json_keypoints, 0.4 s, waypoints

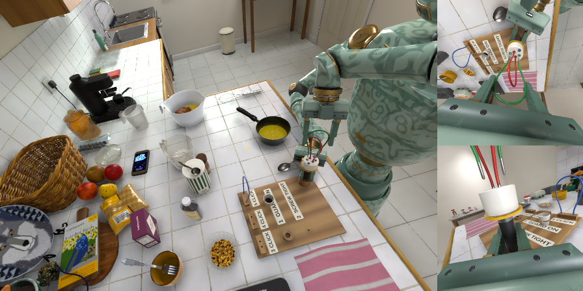R 467 126 75, 57 82 0, 82 -57 0, 23. L 459 115 258, 20 39 -90, -89 45 -1, 60. Base. Camera 761 453 736, -3 -66 -75, -96 22 -16
{"right": {"points": [398.4, 27.9, 75.7, 449.4, 138.6, 75.2, 484.4, 114.3, 75.3]}, "left": {"points": [435.0, 68.3, 365.5, 423.9, 132.5, 257.2, 494.9, 96.7, 257.9]}, "base": [0.0, 0.0, 0.000]}

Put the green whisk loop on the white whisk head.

{"right": {"points": [398.3, 27.6, 75.7, 458.6, 131.9, 75.3, 475.0, 120.5, 75.3]}, "left": {"points": [434.3, 68.7, 358.0, 427.0, 130.6, 249.7, 489.5, 99.9, 250.3]}, "base": [0.1, -0.2, 0.000]}
